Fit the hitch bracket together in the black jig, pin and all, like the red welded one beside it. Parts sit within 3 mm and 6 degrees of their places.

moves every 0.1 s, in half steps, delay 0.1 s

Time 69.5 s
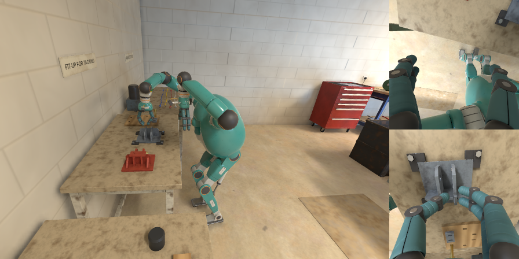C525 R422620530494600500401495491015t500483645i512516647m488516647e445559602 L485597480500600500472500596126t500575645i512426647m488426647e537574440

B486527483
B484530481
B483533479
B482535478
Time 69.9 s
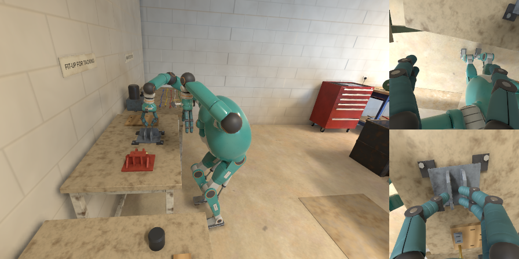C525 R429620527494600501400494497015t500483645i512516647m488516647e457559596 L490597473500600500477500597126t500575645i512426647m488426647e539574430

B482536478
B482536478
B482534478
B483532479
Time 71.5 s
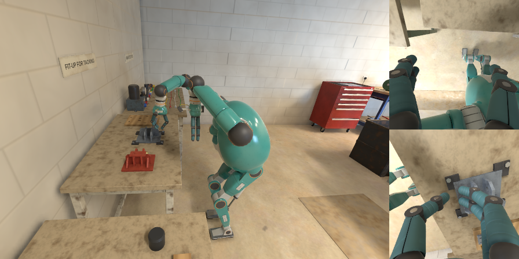C525 R446620517494600502401494510016t500483645i512516647m488516647e482559583 L499597455500600500490500600126t500575645i512426647m488426647e542574406

R483502557500496500500t500482500i500518500m500518500
R479502572500494500500
R476500586500494500500e501496574
R471500596500494500500e505496579
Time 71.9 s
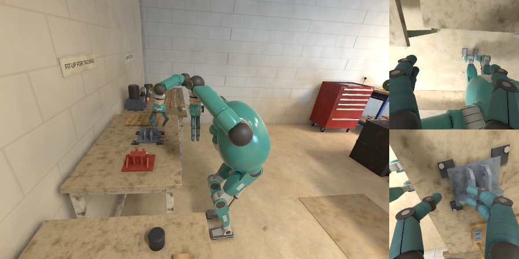C525 R441621532494600501400494506049t500466645i512533647m488533647e481558597 L499597455500600500490500600126t500575645i512426647m488426647e542574406

R470500602500494500500t500499500e506502581
R470500602500492500500e509506579
R470502602500492500500e511510575
R472500602500494500500e513510572
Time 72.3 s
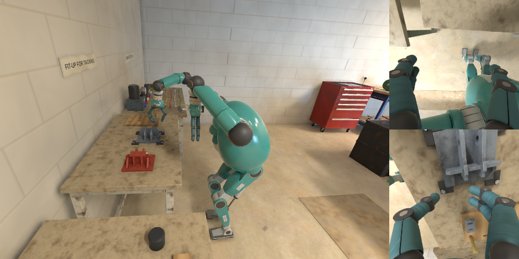C525 R435620555494600500400494501052t500465645i512534647m488534647e483559614 L499597455500600500490500600126t500575645i512426647m488426647e542574406

R472504602502494500500e514514566
R470500600500492500500e516512560
R470502600500492500500
R470502602500494502500
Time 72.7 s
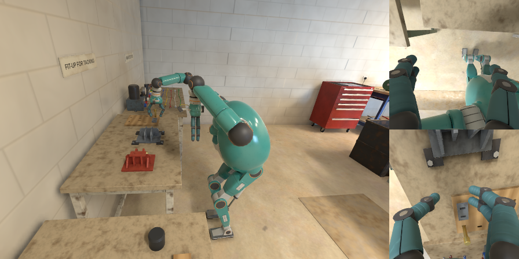C525 R429621577494600499400494495052t500465645i512534647m488534647e487563628 L499597455500600500490500600126t500575645i512426647m488426647e542574406

R470502602502494500500
R471504596502494500500
R476522580500494500500e511516531
R484538561
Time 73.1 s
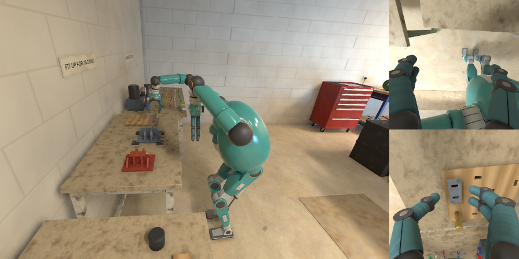C525 R423623597493600499401493491052t500465645i512534647m488534647e490567637 L499597455500600500490500600126t500575645i512426647m488426647e542574406

R491540533
R495534512
R500520502
hold
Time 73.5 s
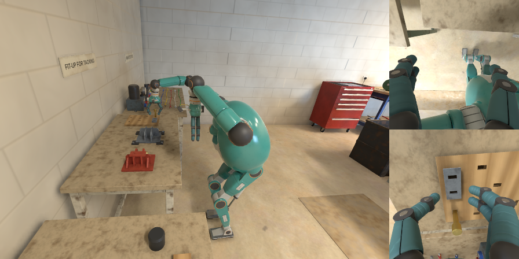C525 R421630602494600499401494490052t500465645i512534647m488534647e490570640 L499597455500600500490500600126t500575645i512426647m488426647e542574406

hold
hold
R498514498500498502500
R498530496
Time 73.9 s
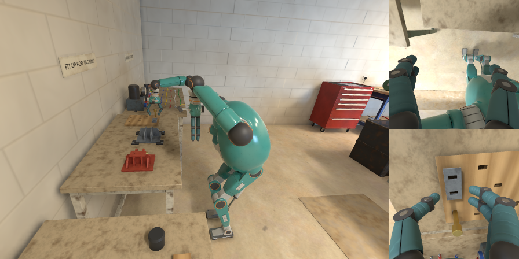C525 R421631602493600499401493490052t500465645i512534647m488534647e490570640 L499597455500600500490500600126t500575645i512426647m488426647e542574406

R500546496
R500550498
R500544500
R502530498e498504500
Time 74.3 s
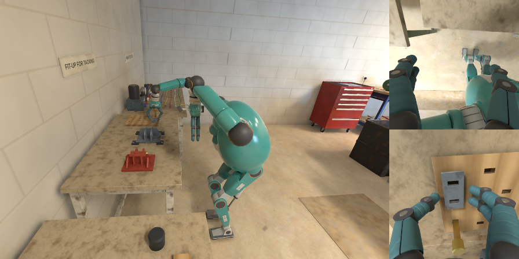C525 R421641601493600499401493490052t500465645i512534647m488534647e488574641 L499597455500600500490500600126t500575645i512426647m488426647e542574406

R502514498
R500502500
hold
Rt500505500i500495500m500495500
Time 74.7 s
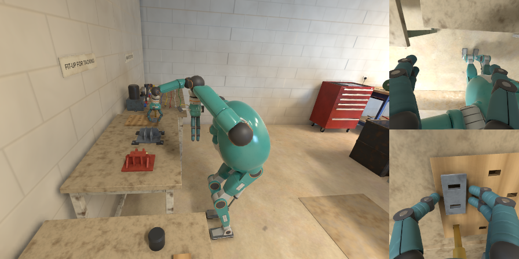C525 R421643601493600499401492490052t500465645i512534647m488534647e488574641 L499597455500600500490500600126t500575645i512426647m488426647e542574406

R500500500
Rt500505500i500495500m500495500
Rt500505500i500495500m500495500
Rt500505500i500495500m500494500
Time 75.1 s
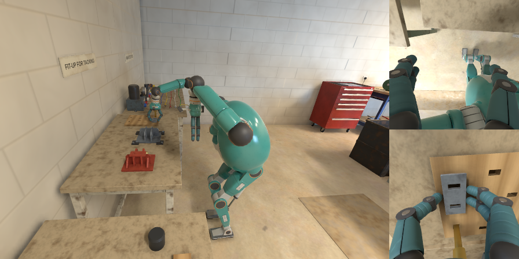C525 R421643601493600499401492490041t500470645i512529647m488529647e488574641 L499597455500600500490500600126t500575645i512426647m488426647e542574406

Rt500505500i500495500
Rt500501500i500499500m500499500
Rt500512496i500491497m500490497
Rt500525490i500481493m500481493
Rt500534484i500474490m500473490
Rt500532485
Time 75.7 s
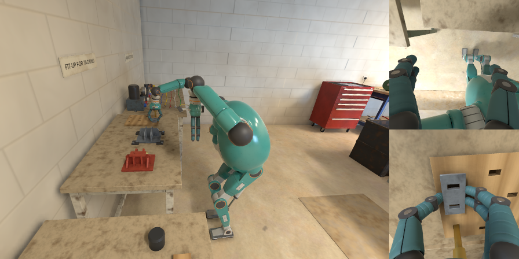C525 R421643601493600499401493490034t500474645i512525646m488525646e488574641 L499597455500600500490500600126t500575645i512426647m488426647e542574406

Rt500532485i500474491
hold
hold
R500486500
R500468500
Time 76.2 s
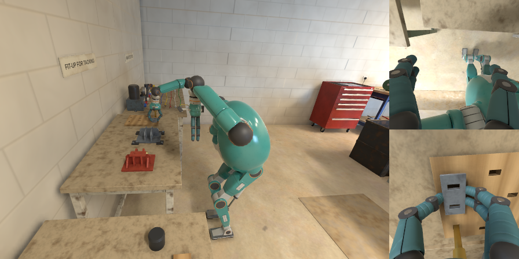C525 R421642601493600499401493490033t500475644i512525646m488525646e488574641 L499597455500600500490500600126t500575645i512426647m488426647e542574406

R498448500
R498432498
R499420488500508500500
R502422476500518500500e500466474
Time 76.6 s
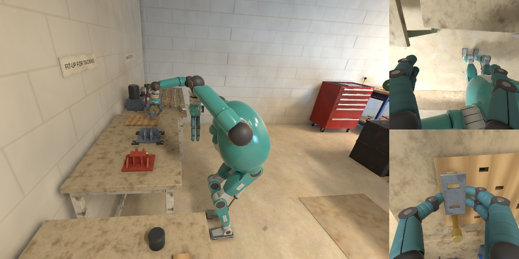C525 R421628600492600499401492492033t500475644i512525646m488525646e489570639 L499597455500600500490500600126t500575645i512426647m488426647e542574406

R502450462500526500500
R502482454502532500500
R501498452502536500500
R501500450500536500500
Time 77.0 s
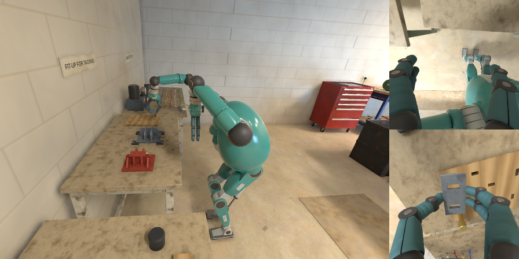C525 R422622592493600501401492511033t500475644i512525646m488525646e488566634 L499597455500600500490500600126t500575645i512426647m488426647e541574406

R503500450500536500500
R503498450500536500500
R503500452500536500500e490486461
R501500452500536500500
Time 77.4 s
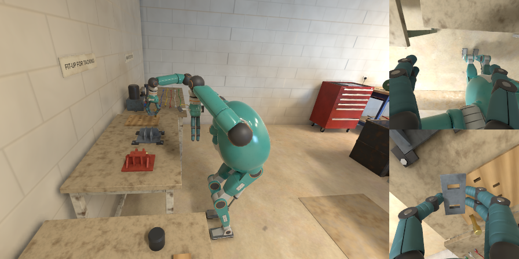C525 R422622582493600503408493538033t500475644i512525646m488525646e485564627 L499597455500600500490500600126t500575645i512426647m488426647e541574406

R501498450500536502500
R503498450500536500500
R503498450498536500500
R501500452500536502500
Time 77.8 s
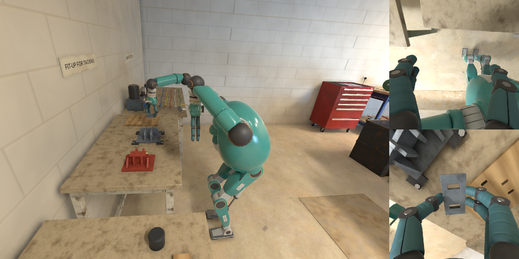C525 R422622570495600505424493565033t500475644i512525646m488525646e482562615 L499597455500600500490500600126t500575645i512426647m488426647e542574406

R501500452500536502500
R503498450500536500500
R503498450500536500500e495494451
R503500452500536500500e497494449
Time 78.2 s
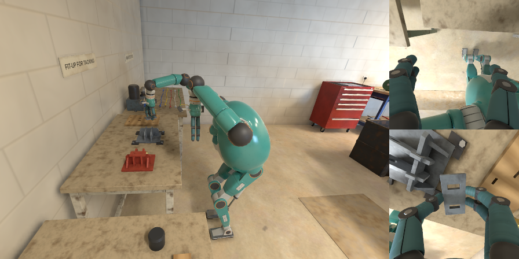C525 R423622559496600507445492583033t500475644i512525646m488525646e480561605 L499597455500600500490500600126t500575645i512426647m488426647e542574406

R503498452500534500500
R501500452500534500500
R501496450500536502500
R503500452500536500500
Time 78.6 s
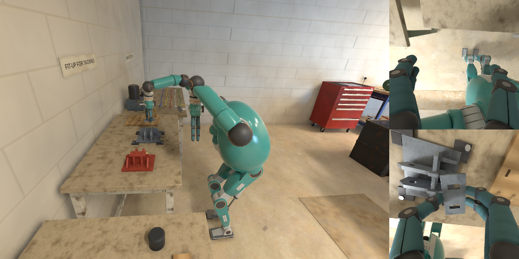C525 R423622548498600508469492595033t500475644i512525646m488525646e479562594 L499597455500600500490500600126t500575645i512426647m488426647e542574406

R502502456500532500500
R501508464500526500500
R500518478500518500500
R499524490
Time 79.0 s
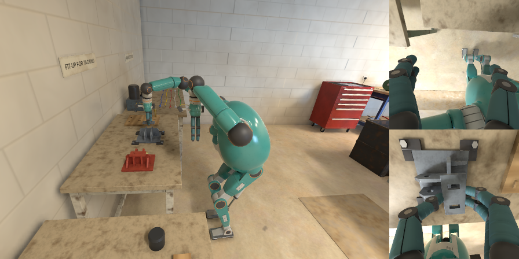C525 R423624540500600508488492599033t500475644i512525646m488525646e478565586 L499597455500600500490500600126t500575645i512426647m488426647e542574406

R500518496500502500500
hold
hold
hold
R500500500500500502500
